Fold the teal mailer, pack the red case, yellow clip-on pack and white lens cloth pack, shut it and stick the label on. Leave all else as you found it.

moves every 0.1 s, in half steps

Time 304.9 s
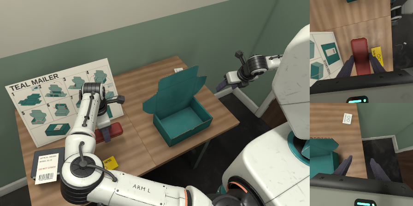C551 R596688429491591540597500523072e676613400 L459693362499600500544501410057e467612288

L602490498499498498500
L605496498500496497500e504486507
L606496502e507482517
L604498507499498498500e511486530
L604498515499496498500e514488543
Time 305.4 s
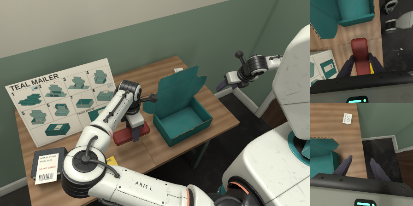C551 R596688429491591540597500523072e676613400 L488691363499600500546500411057e469608292

L603498524e519484552
L600500529e527486564
L595502539502498499500e534492572
L593502548e541494576
L590502554502498499500e549496580
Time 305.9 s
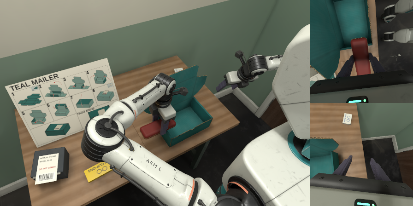C551 R596688429491591540597499523072e676613400 L516691372500600500548500412057e477604311

L587502556e555500577
L586502558502498499500e559502573
L586504558e565504571
L582518553502498499500
L571532544
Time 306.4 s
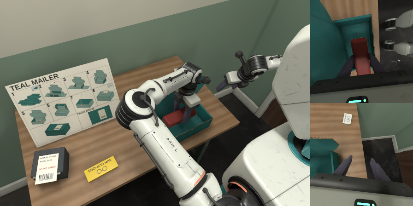C551 R596688429491591540597500523072e676613400 L540693388500600500550500414057e494606331

L541524525
L511506509
hold
hold
hold
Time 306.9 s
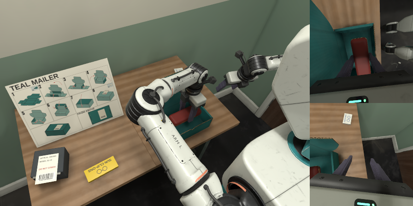C551 R596688429491591540597500523072e676613400 L545696391501600500550500414057e498609335

L500500500
L500520500
L500556500
L500580500e510536515
L500586500
